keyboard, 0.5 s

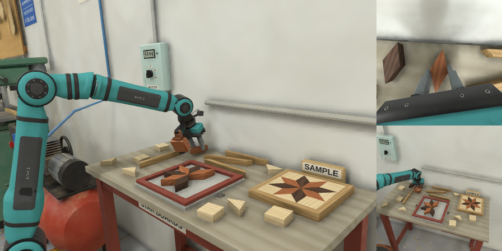R 17 413 1338, 28 93 25, 83 -10 -55, 38. Camera 1291, -2 22 97, 100 7 0

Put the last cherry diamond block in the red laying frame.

> a42 r2 s41 x10
